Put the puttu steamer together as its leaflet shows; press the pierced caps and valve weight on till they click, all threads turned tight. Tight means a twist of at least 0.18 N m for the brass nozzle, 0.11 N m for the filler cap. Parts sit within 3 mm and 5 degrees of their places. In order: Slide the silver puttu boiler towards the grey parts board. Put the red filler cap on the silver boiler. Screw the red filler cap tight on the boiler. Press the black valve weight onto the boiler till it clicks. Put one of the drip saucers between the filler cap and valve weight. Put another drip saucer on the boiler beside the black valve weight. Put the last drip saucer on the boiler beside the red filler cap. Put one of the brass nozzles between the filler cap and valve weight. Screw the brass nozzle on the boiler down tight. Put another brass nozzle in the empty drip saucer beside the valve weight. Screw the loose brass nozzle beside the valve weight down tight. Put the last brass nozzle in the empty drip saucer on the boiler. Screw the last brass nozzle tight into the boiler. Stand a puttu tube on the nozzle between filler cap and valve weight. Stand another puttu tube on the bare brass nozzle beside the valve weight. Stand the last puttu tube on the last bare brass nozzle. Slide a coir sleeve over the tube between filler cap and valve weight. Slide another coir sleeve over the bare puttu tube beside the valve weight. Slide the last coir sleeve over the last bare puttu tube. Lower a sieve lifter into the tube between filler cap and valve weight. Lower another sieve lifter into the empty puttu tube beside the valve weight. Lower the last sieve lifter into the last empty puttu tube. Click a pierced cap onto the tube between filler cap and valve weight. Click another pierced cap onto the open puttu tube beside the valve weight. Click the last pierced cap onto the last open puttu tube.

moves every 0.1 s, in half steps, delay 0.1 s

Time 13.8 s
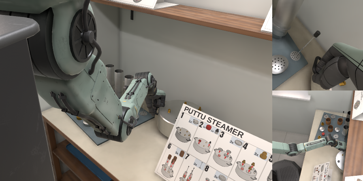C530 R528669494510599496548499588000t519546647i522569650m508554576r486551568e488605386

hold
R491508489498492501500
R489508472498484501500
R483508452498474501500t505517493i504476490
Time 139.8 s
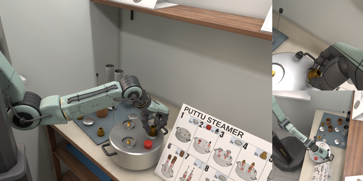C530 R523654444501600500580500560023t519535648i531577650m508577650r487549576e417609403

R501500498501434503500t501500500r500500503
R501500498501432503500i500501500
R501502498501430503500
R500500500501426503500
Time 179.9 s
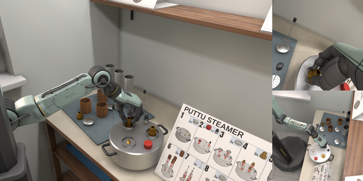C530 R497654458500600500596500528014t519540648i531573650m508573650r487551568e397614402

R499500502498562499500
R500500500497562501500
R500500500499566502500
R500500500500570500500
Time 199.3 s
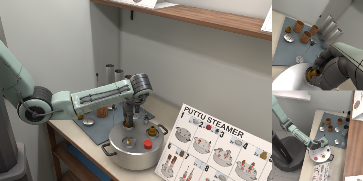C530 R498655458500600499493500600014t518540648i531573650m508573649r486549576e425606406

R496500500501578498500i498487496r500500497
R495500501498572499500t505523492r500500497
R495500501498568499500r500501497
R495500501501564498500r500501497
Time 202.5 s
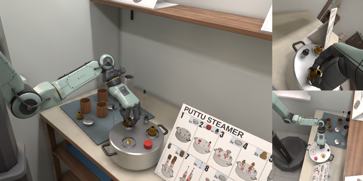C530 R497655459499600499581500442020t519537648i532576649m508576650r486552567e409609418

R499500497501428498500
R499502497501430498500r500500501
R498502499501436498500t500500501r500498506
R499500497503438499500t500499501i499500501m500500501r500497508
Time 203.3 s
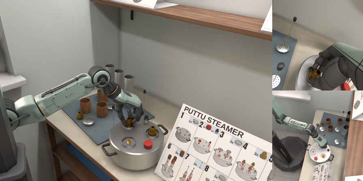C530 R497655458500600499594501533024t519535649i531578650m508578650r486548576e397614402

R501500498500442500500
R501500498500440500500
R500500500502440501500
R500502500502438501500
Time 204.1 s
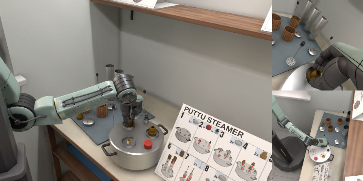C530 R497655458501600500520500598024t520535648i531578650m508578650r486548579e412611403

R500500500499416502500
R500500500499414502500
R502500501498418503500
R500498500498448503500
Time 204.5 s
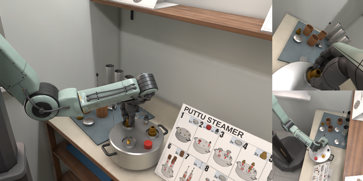C530 R498655458501600500457500590024t520535648i531578650m508577650r486548579e430603407

Rm500501500
R498500499499498502500
hold
hold
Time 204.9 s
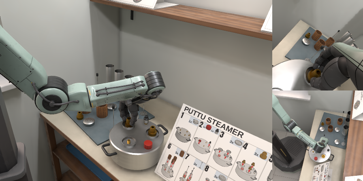C530 R498655458500600500444500583024t520535648i531578650m508578650r486548579e437598410

R500500500500500500500t500501500i500499500m500498500
R499500502500498500500t500504500i500496500m500495500
hold
R500500500500508500500t500504500i500495500m500495500
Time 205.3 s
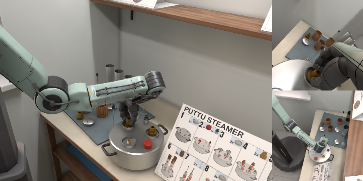C530 R498655458500600500443500582020t520536648i531576650m508575650r486548579e437598410

R498500499500540500500t500499500i500495500m500499500
R498500499498572499500t500504499i500499500m500498499
R497500498498586499500t501514496i499495498m499494497r500501498
R497500498501588498500t502523492i498491496m499489495r500500496
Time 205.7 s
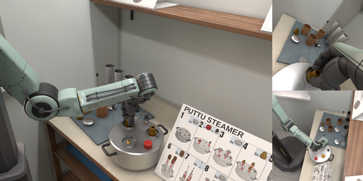C530 R498655458499600499477501597017t519537648i531573650m508574650r486548579e430603407

R498500499501582498500t503524492i498489496m499487495
R498500499501576498500t504523492r500500497
R497500501501572498500m500487494r500500497
R497500501499568497500i498489496r500500497
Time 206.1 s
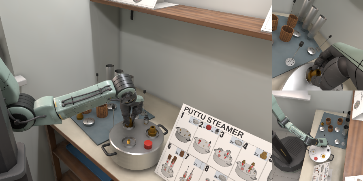C530 R497655458499600500538500593014t519540648i531572649m508573650r486548575e412611403

R497500501499564497500r500501497
R497500501501562498500r500501497
R497500501500560500500
R497500501498560499500r500501497
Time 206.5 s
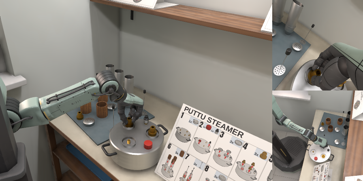C530 R497655458500600500577500564014t519540648i531572649m509573650r486549571e400614401

R497498501498558499500
R497498501498558499500
R497500501500560500500r500502498
R497500501500560500500
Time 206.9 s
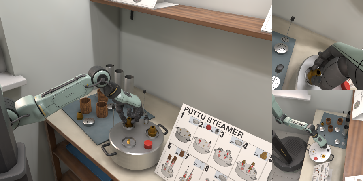C530 R497655458500600500597500524014t519540648i531572649m509573650r486550569e397614402

R497498501498560499500
R499498502498564499500
R499500502497568501500
R499498502499572502500
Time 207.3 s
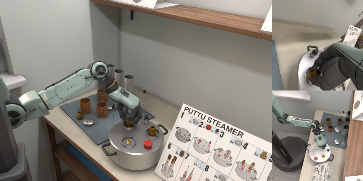C530 R497655458500600501597500476014t519540648i531572649m509573650r486552567e399613407

R499498502499576502500
R499500502497580501500
R499498502497578501500
R499498502497548501500
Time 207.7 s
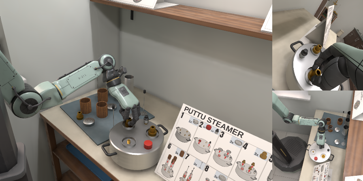C530 R497655458501600500567500426014t519540648i531572649m509573650r486552567e409609418

R499498502499516502500
Rt505522492
hold
Rt503517495i498491497m499490496
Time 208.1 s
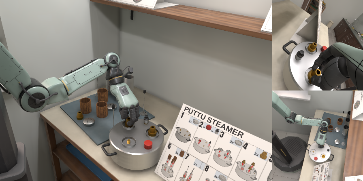C530 R497655458500600500556500417014t520540648i531572649m509573650r486552567e414606423

Rt500506499i499497499m500497499
R499498502500498500500t499500500i500499500m500501500
Rt499499500i500501500
R500500500500496500500m500501500
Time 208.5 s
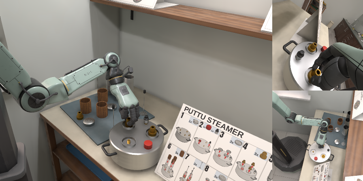C530 R497655458500600500557500418017t520539648i531574650m509575650r486552567e414606423

R500500500500466500500t499499499i500500499
R498500499500434500500t500498499i500501499m500502499
R497500498500422500500i500502500
R497500498500424500500t500498500
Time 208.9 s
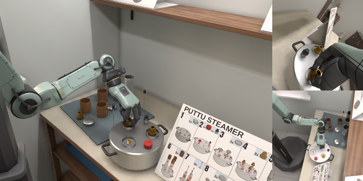C530 R497655459499600500581500441020t519537647i531575649m509577650r486552567e409609418

R498500499501426498500t500500501
R501500498503430499500
R499500497502436501500t500501500
R499500497500438500500r500499501
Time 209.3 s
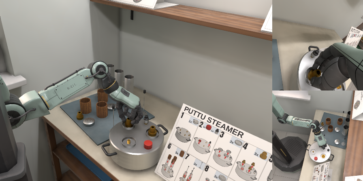C530 R497655458499600499600501492022t519536648i531576650m509577649r486552567e400613407

R499502497501438498500t500499500r500498506
R500500500503442499500i500501500r500497508
R499502497502442501500t500498501m499500501r500497508
R501502498502442501500r500499506
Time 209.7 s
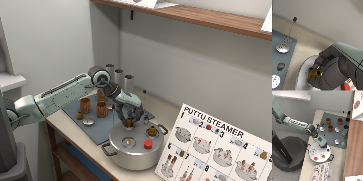C530 R497655458500600499592500538022t519536648i531577650m509577649r486549574e397614402

R501502498502442501500
R501500498502440501500i499500500r500500503
R501500498502440501500
R500500500499438502500
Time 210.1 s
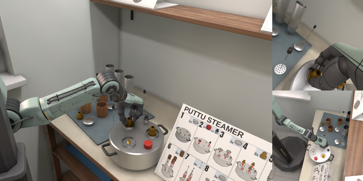C530 R497655458501600500566500575024t519535649i531577650m508577650r486548579e401614401

R500500500499434502500
R501500498501430503500
R501500498501424503500
R503500499499420502500
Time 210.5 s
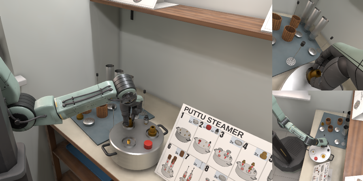C530 R497655458501600500519500598024t519535649i530577650m508577650r486548579e412611403

R503500499499444502500
R500498500501478503500
hold
hold
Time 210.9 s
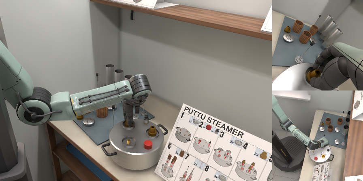C530 R498655458500600501486499599024t519535649i530577650m508577650r486548579e424606405

hold
hold
R502502501498498499500t500503500i500499501m500497500
Rt500506500i500496501m500494500
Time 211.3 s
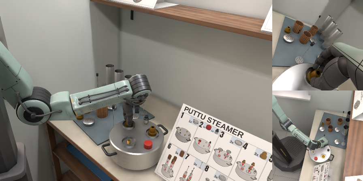C530 R498655458500600500486500599024t519535649i530577650m508577650r486548579e424606405

Ri500495500
R498500499500508500500t500501500i500493500m500495500
R498508499499538502500t501506498i500497499m500497498
R498516499499570502500t502513496i499495498m500494497r500500497
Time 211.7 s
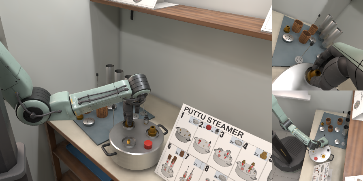C530 R498655458500600500492500600017t519537649i531573651m508573651r486548579e424606405

R498520496500580500500t502520494i499493497m500493497r500500496
R496522495500574500500m500494498
R497526498498570499500r500500497
R496526500497566501500i498492497m499493497r500500497
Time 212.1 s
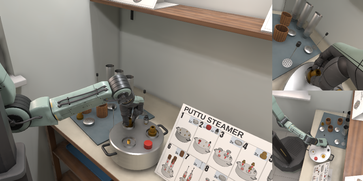C530 R498656458501600501547499589015t520538649i531572650m508572648r486548576e409611402

R496526500498562503500m499493498r500500497
R497526498498560503500r500501497
R497524498498558503500r500501497
R496524500498558503500
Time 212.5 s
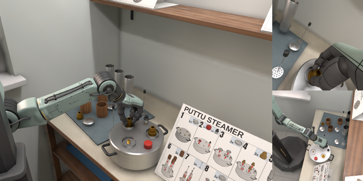C530 R498656458501600501582499557015t520538649i530572649m507572648r486549572e399614401

R496524500496558502500r500501497
R496524500498558503500
R496524500498558503500
R497524501498560503500r500502499
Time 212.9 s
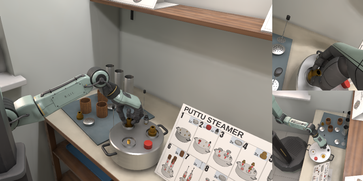C530 R498656458501600501599499517015t520538649i530572649m507572648r486550569e397614402

R497524501498562503500
R497524501498564503500
R496524500500570504500
R497524498500576504500
